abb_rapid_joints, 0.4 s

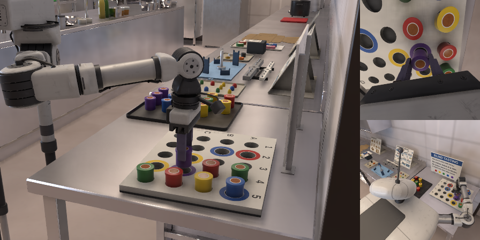R joints 63 92 -84 98 -87 96 -147, 745 -132 71, -1 0 -100, 2 -100 0, 42. Torso joints 639. Base. Camera 1018 -999 487, -29 89 -34, 95 32 2
MoveAbsJ [63.5,91.6,-83.5,97.7,-87.1,96.4,-146.8], vmax, fine, tool0;
g_MoveTo 41.5;
Set_torso [639.1];
Set_base [0.0,0.0,0.0];

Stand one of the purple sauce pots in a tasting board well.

MoveAbsJ [64.0,90.0,-85.5,98.6,-88.9,94.7,-146.6], vmax, fine, tool0;
g_MoveTo 31.5;
Set_base [-0.2,0.1,0.0];
